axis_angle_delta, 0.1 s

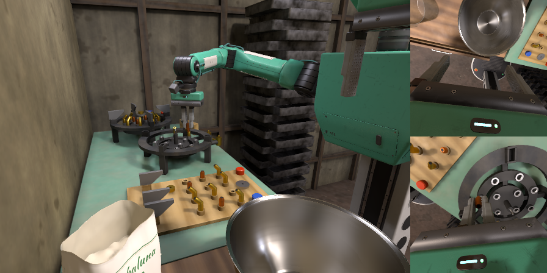R 549 -358 181, 0 0 -100, 80 -60 0, 13. L 507 277 378, 0 0 -100, 0 -100 0, 110. Base. Camera 828 445 420, -38 -87 -32, -92 40 0

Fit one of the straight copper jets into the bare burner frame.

right position: 1.0 -5.4 0.9; rotation: -0.92 -0.33 -0.20 0.3; gripper: 0.0
left position: 0.0 0.0 0.0
base: 0.0 0.0 0.0
